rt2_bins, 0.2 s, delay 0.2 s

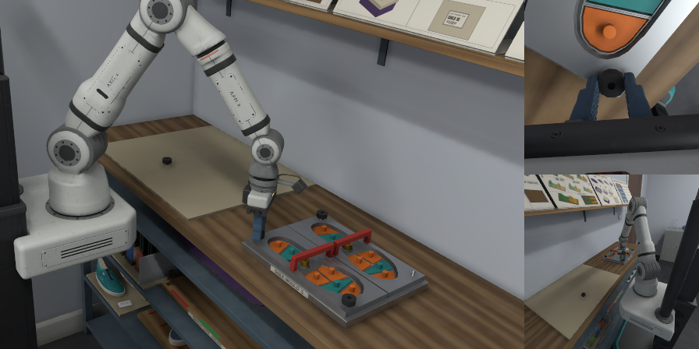R 371 -327 53, 0 0 -100, -79 -62 0, 27. Base. Camera -442 -1271 763, 59 69 -41, 78 -62 9

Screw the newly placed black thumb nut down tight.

0 127 128 129 128 128 44 255 128 128 128
